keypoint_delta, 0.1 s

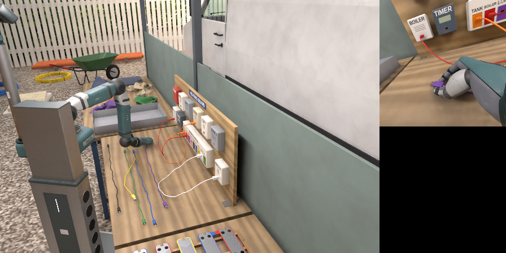R -328 952 1929, -1 54 84, 100 0 1, 8, tips 16 30 125, 16 61 125, 6 44 74. Base. Camera 964, -2 40 92, 100 4 0

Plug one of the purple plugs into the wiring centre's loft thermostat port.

R500501500508500500492500499t499506499i501496499m500500500 B500500500
